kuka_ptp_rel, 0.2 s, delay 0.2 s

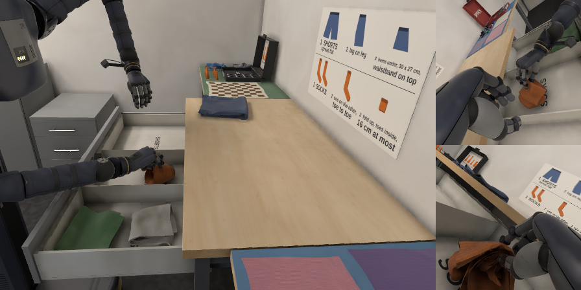R joints -2 11 -40 89 100 -1 -92, 457 58 76, 52 44 -73, 56 47 68, 0, tips 17 39 124, 28 55 126, 2 50 123, -10 43 56, -22 42 51. L joints -45 133 -11 123 59 32 13, 373 249 245, 10 -24 -97, -37 89 -26, 25, tips 15 -26 125, 21 -67 126, 4 -67 126, -13 -67 122, -27 -70 109. Torso joints 758. Base. Camera 567 -874 624, 11 89 -45, 99 -10 4

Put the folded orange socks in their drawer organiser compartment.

R: PTP_REL {A1 2.46, A2 2.88, A3 -4.52, A4 0.30, A5 2.62, A6 3.37, A7 1.40}
L: PTP_REL {A1 0.18, A2 0.05, A3 -0.15, A4 0.07, A5 -0.04, A6 0.07, A7 0.06}
L: GRIP(25.6)
